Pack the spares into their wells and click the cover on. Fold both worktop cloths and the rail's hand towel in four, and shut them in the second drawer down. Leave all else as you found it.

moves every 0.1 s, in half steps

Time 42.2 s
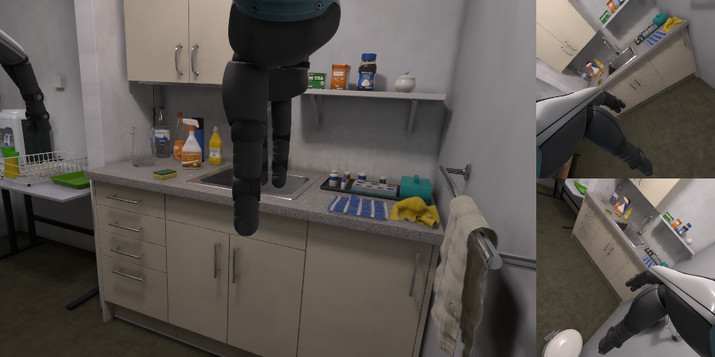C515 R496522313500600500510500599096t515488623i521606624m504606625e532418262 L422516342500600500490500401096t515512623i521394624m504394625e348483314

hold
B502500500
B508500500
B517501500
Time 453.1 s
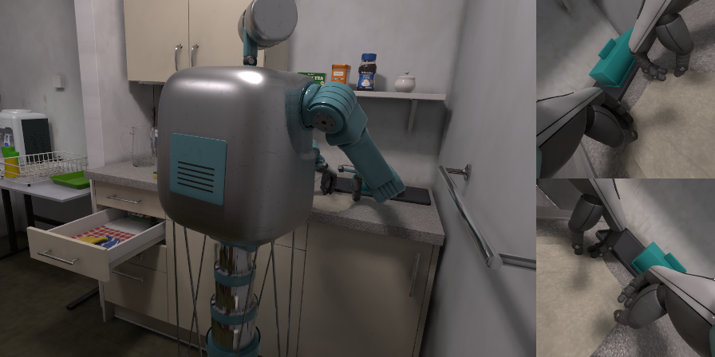C515 R591603575500600503526497596014t515531624i521560625m504561625e581561477 L564603593502600502422503437012t515466625i521438625m504441625e473548565

Rt500503500i500495500m500496500 Lt500495500i500504500m500505500
Rt500504500i500495500m500496500 Lt500494500i500504500m500505500
Ri500494500m500495500 Lt500494500i500505500m500505500
R500508500t500504500i500494499m500495500 L500508502t500493500i500505500m500505500
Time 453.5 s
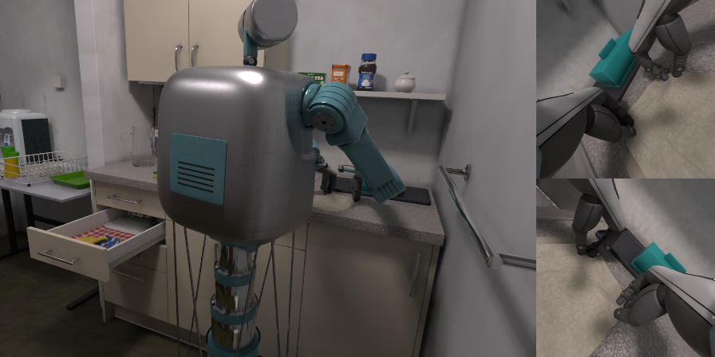C515 R591603575500600503526497596006t515534624i521555626m504557625e581561477 L564603593502600502422503437000t515460625i521443625m504447625e472548565

Rt500505500i500493499m500495500 Li500505500m500505500
Rt500506500m500494500 Lt501495499i500505500m500505500
Rt500503499i500497499m500498499 Li500506499
Rt501512497i499494498m501495498 Lt501495499i499505499m500502499
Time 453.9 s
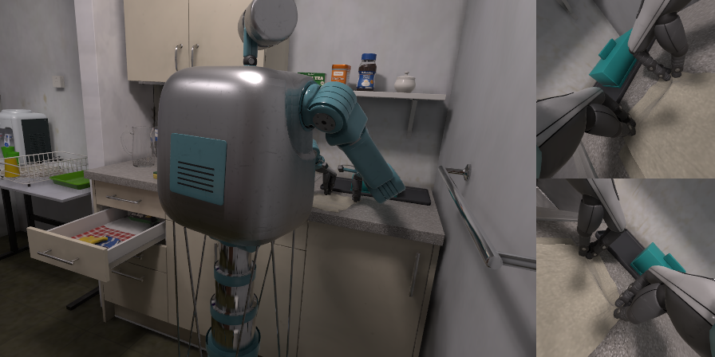C515 R591602575501600504526496596002t515534626i522549625m504553627e581561478 L564603593503600502422503437000t515458625i522448626m504451626e472548565

Rt502520493i498489496m501492496 L498508500500500500500t501487496i499507497m500504497
Rt502526490i498485493m501490495 Lt502478492i498512495m501507496
Rt502520492 Lt503473489i498515493m501508495
Ri499486494
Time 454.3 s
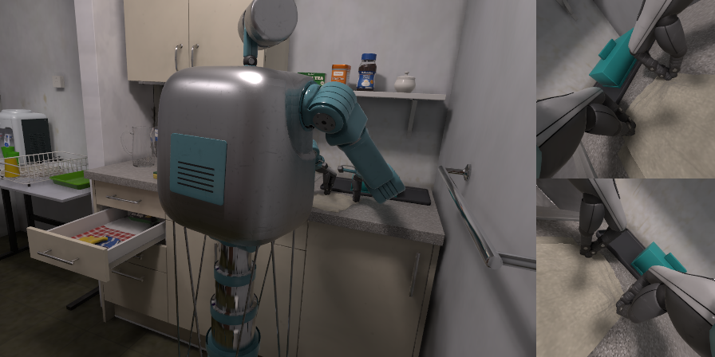C515 R591603575500600504526496596000t513542623i518549625m505548624e581561477 L564603593503600502422504437000t514456625i521451625m505453625e472549565

Rm500496498 L498508502i499513494
R502508500 Lm500507496
Rt504519492m500495498 L498510502
R500508500498500498500
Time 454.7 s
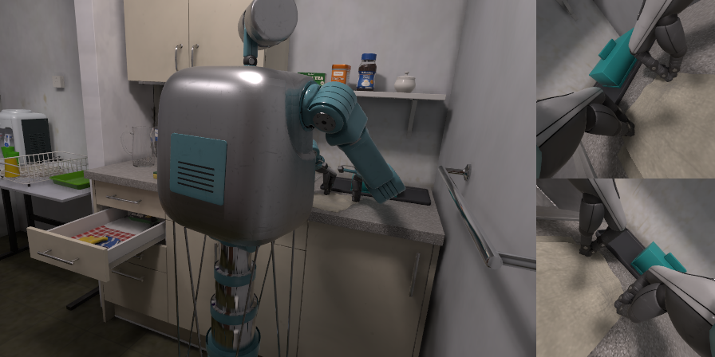C515 R591603575500600504526496596000t514542623i523546624m504548624e581561477 L564603593503600502422504437000t512457625i518451625m504453625e472549565

L498508502
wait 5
L498510502
hold
L498508502
hold
hold
R502496502 L498496502
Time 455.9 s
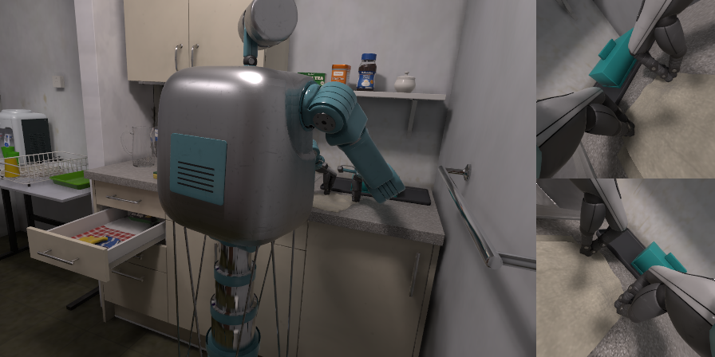C515 R591603575501600503526497597000t514542623i523547624m504548624e581561478 L564603593503600502422503437000t512457625i518451625m503453625e472549565

R505484503502500500500 L499484506502500500500
R509478509510502498500 L505480515507500493500
R514480514516502497500 L509482521510500486500
R519488517517500495500 L510490525512500486500
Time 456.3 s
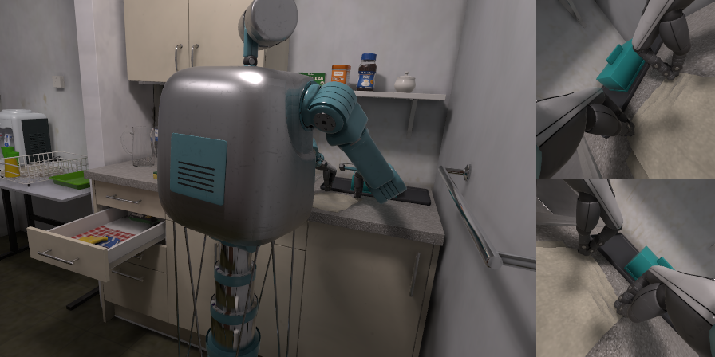C515 R593599577503599510527489596000t514542623i523546624m504548624e582561477 L566599597509599507423511438000t512457625i518451625m503453625e471549566

R517494516517500495500 L510494523510500488500
R510498511t503516494i497492496m501497498 L506498513507500493500t503500499i503499500m501497500
hold
Rt503514495i498493497 Li502500500
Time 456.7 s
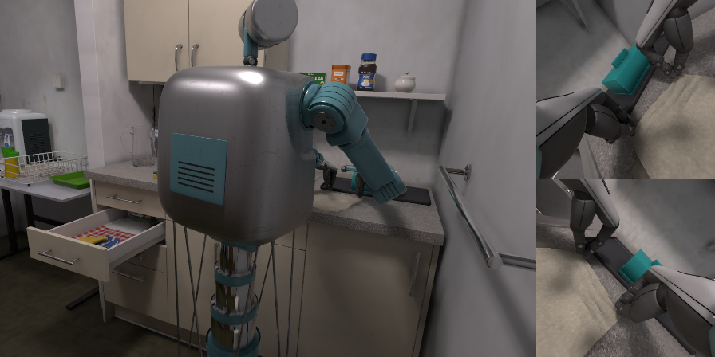C515 R595598579504599516527483595000t513542624i521548625m505548624e582561476 L567598599513598511423517438000t514458625i521448626m504451625e470549566

R500500500t502508497i500497498m499499499 L500502502t501494498i500504499m500500499
Rt501501499i501500499m499501500 Lt501496498i500503499m499500500
Rt501500499 L500500500
Ri500499500 Lm500500501
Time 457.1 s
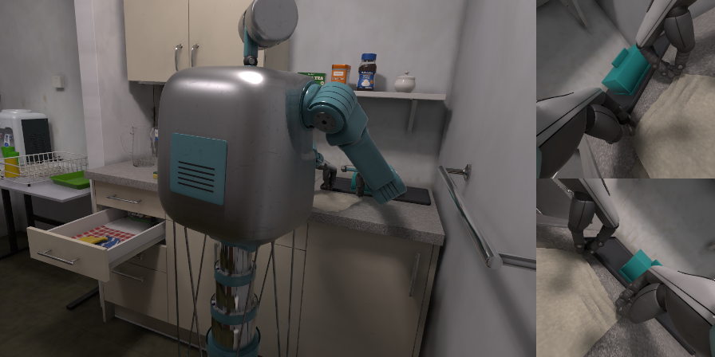C515 R595598579504599516527483595000t514541623i522551625m504549624e582561476 L567598599513598511423517438000t514458624i521449626m503451625e470549566

Lt501496499m501500500
hold
R500502500 L502502502
R502504500 L505506507500502498500
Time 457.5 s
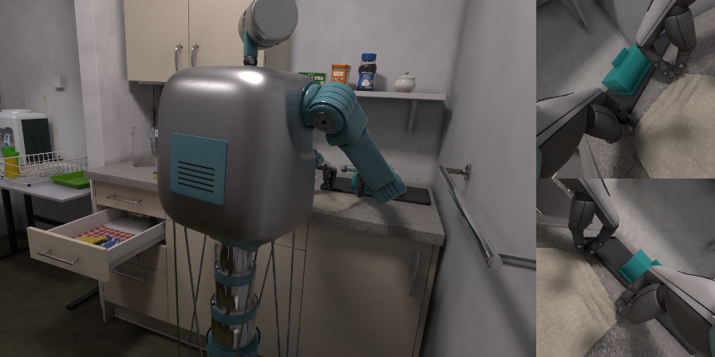C515 R595599579504599516527483595000t514541623i522550625m504549624e582561476 L567599599513599511423517438000t514458624i521449626m504450625e470549566

R502508502502500500500t501502500 L508508509
R504512501 L507510507
R502516502 L507512503
R502516500 L502514502
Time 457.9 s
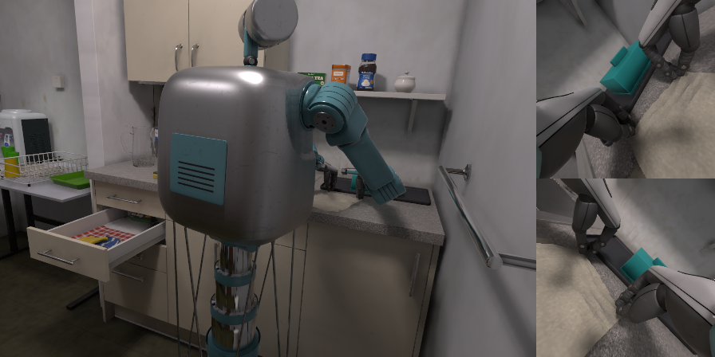C515 R596601579504598517527482595000t514541623i522550626m504549624e581562476 L569601601514598511423518439000t514458624i521449626m504450625e472549565

R500512500 L500512500
Lt500496498i500502499
Ri500498499
hold
Lt500497499
L500502500
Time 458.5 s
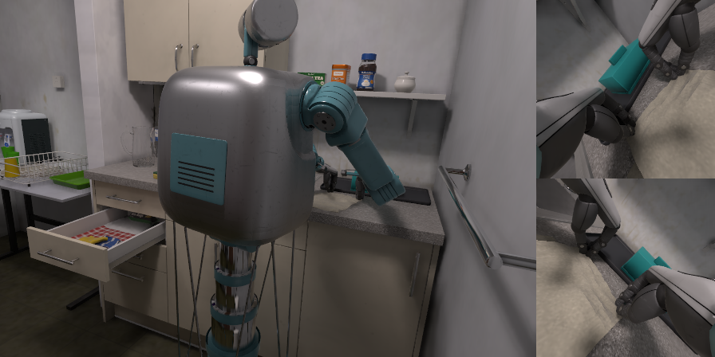C515 R596602579504598517526482595000t514541623i522550625m504549624e581562476 L569602601514598511423518439000t514458624i522449625m504450625e473549564

R500502500
Ri499498499 L500504500
R500502500 L500504502
R500502500t502507499i498492498m501497500 L500504502
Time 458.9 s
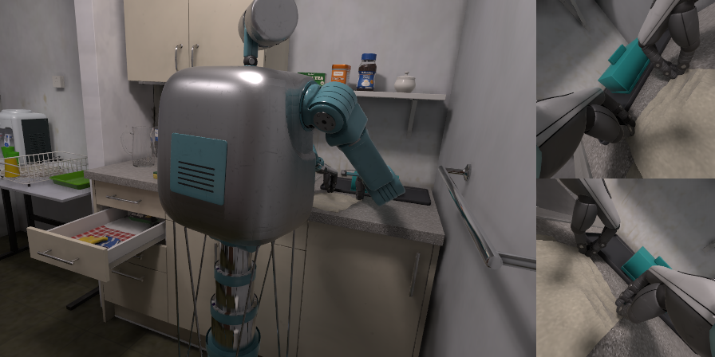C515 R596603579504598517527482595000t514541623i522550625m504549624e581562476 L569603601514598511423518439000t514458624i522449625m504450625e473549564

Rt502514495i498487495m501495498 L500502500t501488497i499505498m500506499
Rt503520492i498484493m501493497 Lt502480494i499510496m500508498
Lt503475491i498514494m500509496
hold
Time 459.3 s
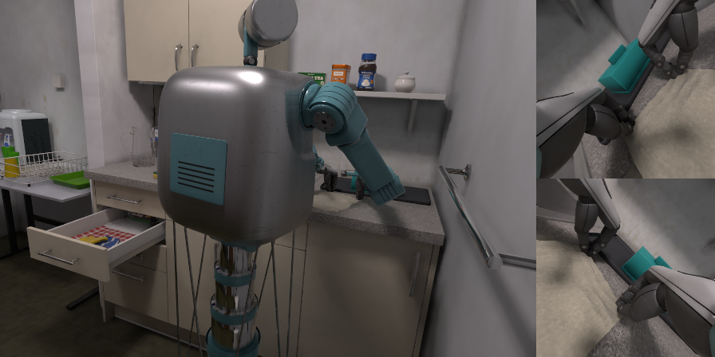C515 R596603579504598517527482595000t514543623i521549625m505548625e581562476 L569603601514598511423518439000t514454624i523449625m503453625e473549564

R498502502500498498500t504518492 L496502503
R495502507 L492502503498498500500t504479492i497515494
R493502509500496500500 L488504504498496500500
R491502509 L488504504500494500500
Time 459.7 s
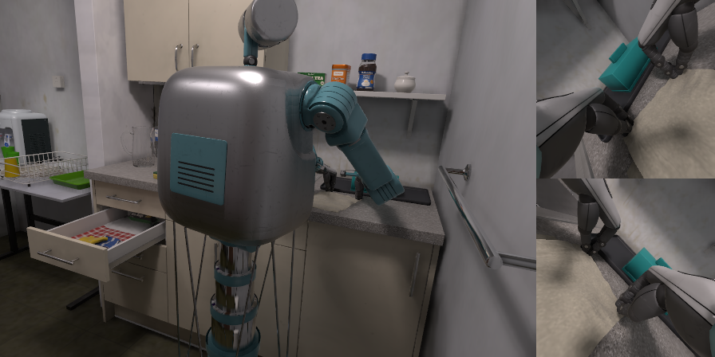C515 R595603580505598517525482595000t514543623i521549625m505548625e581562477 L567603601514598510424517438000t513452624i520446626m502453625e472550564

R491502509500496500500 L488506504i500518493
R491502509500496500500 L486506504500496502500
R493502509500496500500 L486506504500496502500t504479491
R493502509500496500500 L486506504498496500500m502506497
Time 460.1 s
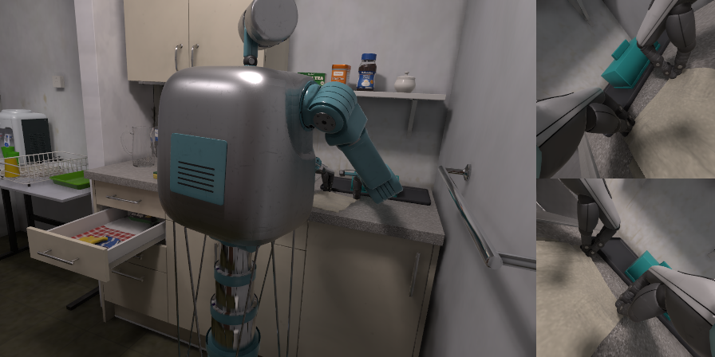C515 R593603582504598517522482596000t514543623i521549625m505548625e580562479 L565603602513598512425518436000t514451624i523449626m503454624e470551565

R491502508498496500500 L486506504498496500500
R491502508498496500500 L485506505500494500500m502507497
R491502508500496500500 L486506502
R491502506500496500500 L486508500500496502500
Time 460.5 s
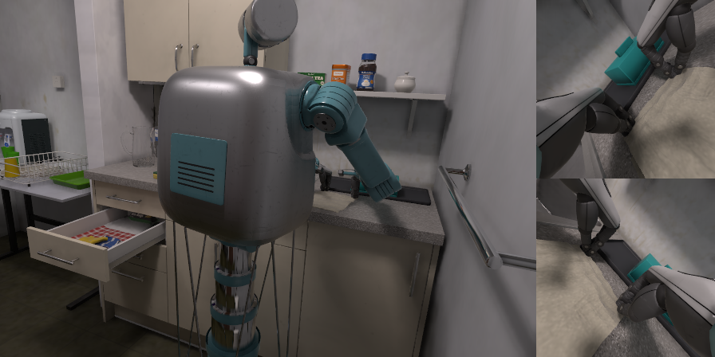C515 R591603584504598517519483597000t514543623i521549625m505548625e580561480 L563603602513598512428518433000t514450624i523449626m503454625e467552565

R490502504500496500500 L486508498498496502500
R490504500500496500500 L487508496498496500500
R489504496 L489508494498496500500
R491502493500498500500 L489508492500496502500
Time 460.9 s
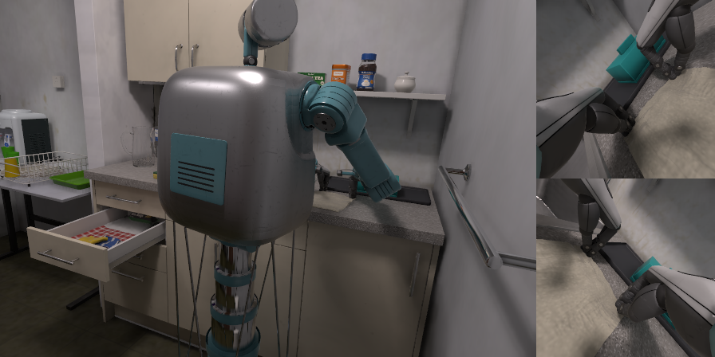C515 R589603584504598517517483597000t514543623i521549625m505548625e579561480 L560603602513598512429517432000t514450624i523449626m503454625e465553566

R492504491500498500500 L490508489500496502500
R494504491500496500500 L492508489
R494506489 L492508489498498500500
R494506489 L492508489
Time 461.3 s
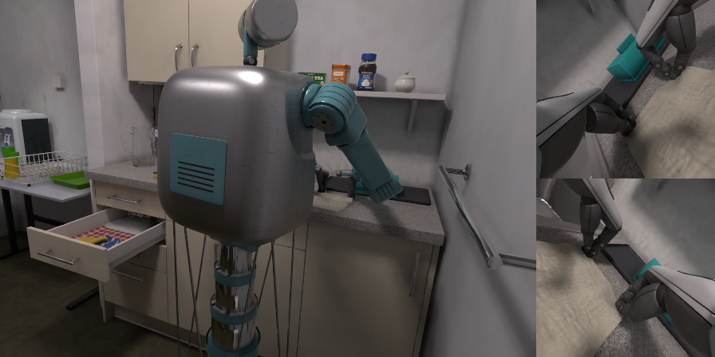C515 R587603582503598518514482597000t514544623i521549625m505548625e580562478 L559603600512598513430517430000t514450624i523449626m503454625e463555566

R496504490 L494508491498498500500
hold
hold
R500504500 L500506498
R500496500t503513495i499489496m500498498 L500498498t503486494i497512495m501503498
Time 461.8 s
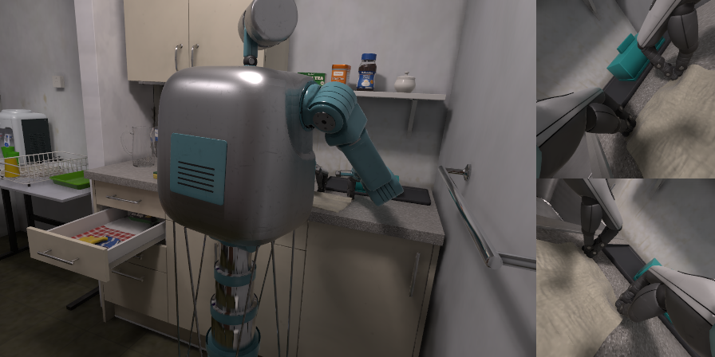C515 R587603581503598517514482597000t514544623i521549625m505548625e580563477 L558603599512599512431517430000t514450624i523449626m503454625e463555565

R500486500t502497499i500505500m499510500 L500490500t502505500i498497499m501490501
R502476502t501481501i501519501m499518501 L500478500t501522501i499483500m500478502
R502472500t501476501i500524500m500521501 L500472500t501527501i499477501m500478501
R500470500500498500500i499520500m500517500 L500472500t500525501i499482500m501482500
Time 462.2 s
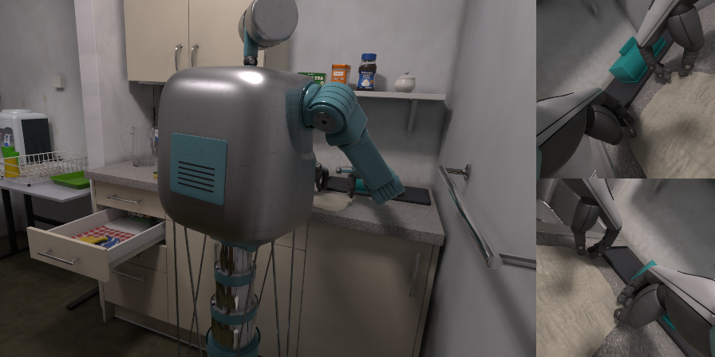C515 R587599581503598517515483597021t515529624i522565626m504565626e581562477 L558599598512599512431517430017t515467625i523435626m503435626e462554566

R500472500 L500472500m501490499
R500474502 L500474502i499498499
R500480500 L500480502
R500488500 L500488500
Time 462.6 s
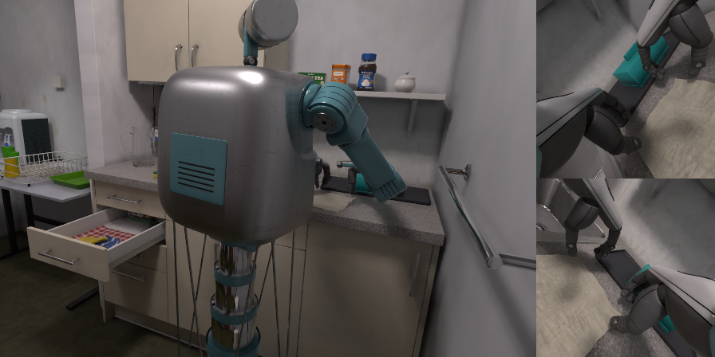C515 R587594581503598517514483598040t515519624i521575626m504574625e582560477 L558594599512599512431517430039t515480625i521426626m504426625e462553568

hold
hold
hold
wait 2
Re481516505
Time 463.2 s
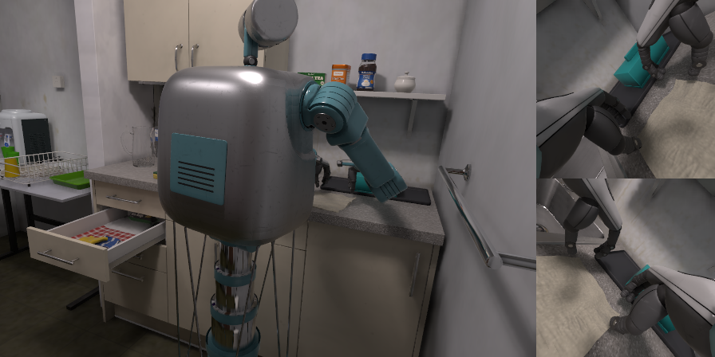C515 R587593581503598517514483598041t515519624i521575626m504575625e582560477 L558594599512599512431517430040t515480625i521426626m504426625e462553568

Re459530509
Re447536513
R500500500e446532517
Re444528519
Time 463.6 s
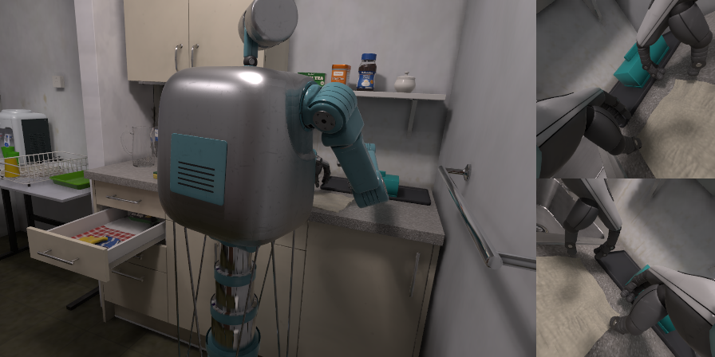C515 R587593581503598517514483598041t515519624i521575626m504575625e573567480 L558594598512599512431517430040t515480625i521426626m504426625e462553568

Re441522522
Re439518524
hold
Re481504507
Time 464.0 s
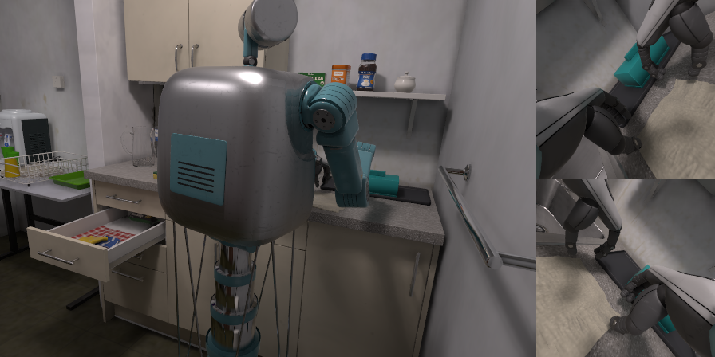C515 R587593581503598517514483598041t515519624i521575626m504575625e562570484 L558594599512599512431517430040t515480625i521426626m504426625e462553568

hold
hold
hold
R493498493500494500500t500498500i500502500m500503500 L498498498500504500500i500499500
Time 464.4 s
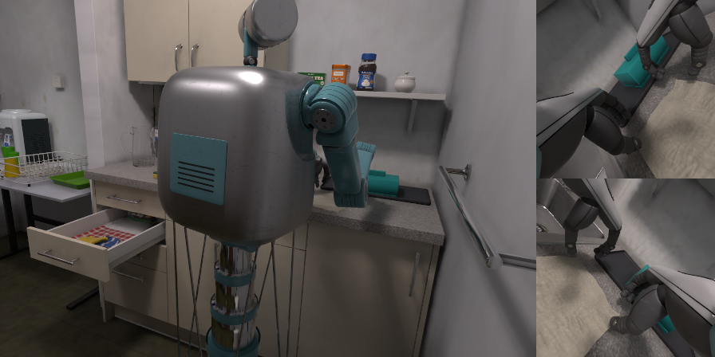C515 R587593581503598517513483598041t515519624i521575626m504575625e561571484 L558594598512599512431517430040t515480625i521426626m504426625e462553568

R485496484498486500500t500492500i500508500m500508500e521502482 L497496496500512502500t500503500i500497500m500497500
R475494474496476501500t500487500i500513500m500513500e536498472 L495494495498520502500
R470492466496468501500t500488500i500512500m500511500e543496467 L492494491499526504500
R466492463496464501500m500507500e543494465 L491492491499528504500
